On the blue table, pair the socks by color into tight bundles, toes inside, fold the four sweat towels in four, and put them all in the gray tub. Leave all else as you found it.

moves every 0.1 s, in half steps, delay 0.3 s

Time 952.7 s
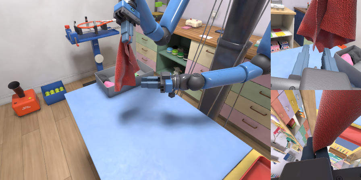C538 R493549381498567426563558551007e536570456 L506598388401505511511500599027e642584397

L494500500500500500497
L484502502
L477502503
L475502503
L472502503
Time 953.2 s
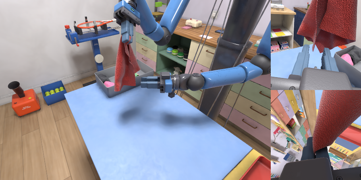C538 R493549381498567426563558551007e536570456 L504598388401505511511500599024e640584397

L470502502
L472502503500498497500
L475502503500498497497
L483500503500500500500
L494500500
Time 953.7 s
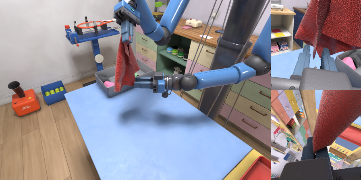C538 R493550381498567426563558551007e536570456 L496599389401506510510500600024e633584395

hold
hold
hold
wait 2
L500500500500500500479
hold
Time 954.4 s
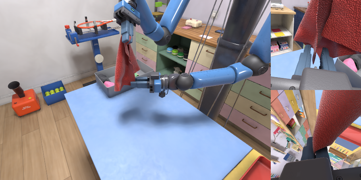C538 R493550381498567426563558551007e536570456 L494599389401506510510500599021e631584395

hold
hold
hold
hold
hold
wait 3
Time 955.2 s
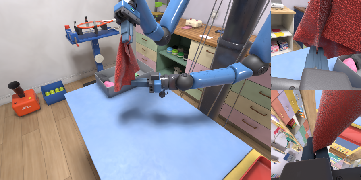C538 R493550381498567426563558551007e536570456 L494599389401506510510500599002e631584395

R500500500 L507494496496502496500
R500502500 L514492488487502490500
L521492484483500486500
R501502499499502501500 L524490481481500485500
R501504499 L525488477480502483500
R500504500 L525488477477502481500
R500504500 L525486474476502479500
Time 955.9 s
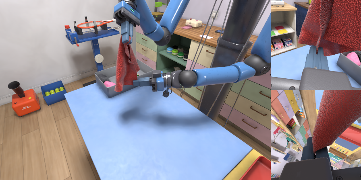C538 R493550381497567426563559550007e537571457 L499597385402518510512512599002e634584396

R500506500 L525484474477502481500
R500506500 L522484474476500482500
R500506500 L519482474476500482500
R501506501 L518480473474500484500
R501506501 L518478473473498488500
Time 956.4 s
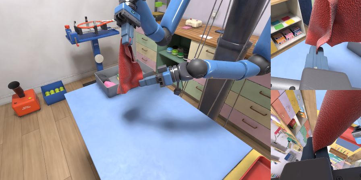C538 R493552381497567426563559550007e538571457 L506593378407538505517531593002e636584396

R503506500 L516474471473496488500
R503508500 L516472471471496486500
R503510500 L516470471470498488500
R503510500 L515468470472498489500
R503512500 L514466471472496489500
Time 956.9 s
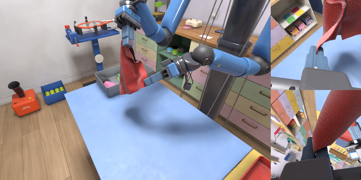C538 R493554381497567425563559550007e539572458 L511586370413549491521552583002e634584395

R504512501 L512464473471496486500
R504512501 L511466474473498488500
R503512500 L509466476472498489500
R503514500 L509464479472496489500
R504516501 L510462481473496491500
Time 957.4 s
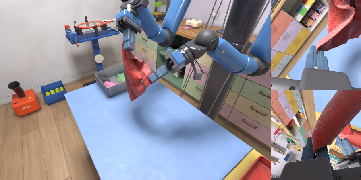C538 R494557381497567426563559550007e542574460 L514577363419554477526568569002e629584394

R504518501 L508460480472496492500
R504518501 L507460481470496493500
R504518501 L505458483473496493500
R504518501 L507462484476496493500
R503516500 L505468486477496495500
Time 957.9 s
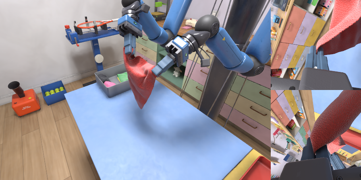C538 R495562381497567425563559550007e545575462 L516567357425552459530582549002e624583394

R501512501 L503474489483498497500
R501506501 L501486496491498497500
R500502500
hold
hold
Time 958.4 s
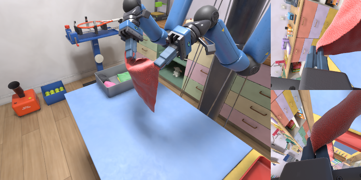C538 R496566381497567425563559550007e547577463 L517559354429547448533588535002e620583393

hold
hold
hold
hold
hold
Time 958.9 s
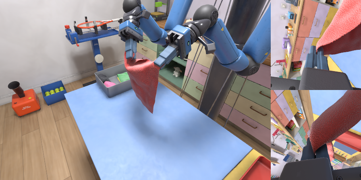C538 R496566381497567426563559550007e547577463 L517559354429547448533588535002e620583393

hold
hold
hold
hold
hold
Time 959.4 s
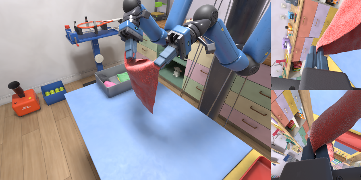C538 R496566381497567426563559550007e547577463 L517559354429547448533588535002e620583393

hold
hold
R501500501500500500533
hold
hold
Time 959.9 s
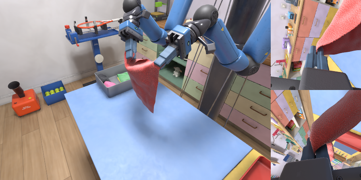C538 R496566381497567426563559550007e547577463 L517559354429547448533588535002e620583393

hold
hold
hold
hold
hold
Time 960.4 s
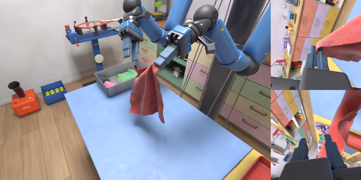C538 R496566382497567426563559550040e547577463 L517559354429547448533588535002e620583393

hold
R498490520500496506500
R498480540497490511500
R499480547496486516500
R501486545496484518500 L501498501
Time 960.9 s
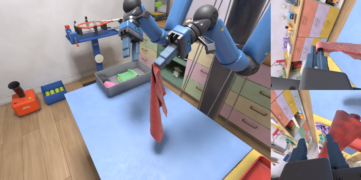C538 R495564384496566425560561551040e547577464 L517559354429547448533588535002e620583393

R504496537496484518500
R508504530498484520500
R508512527498482523500
R506516525498482526497
R508518524498482526500
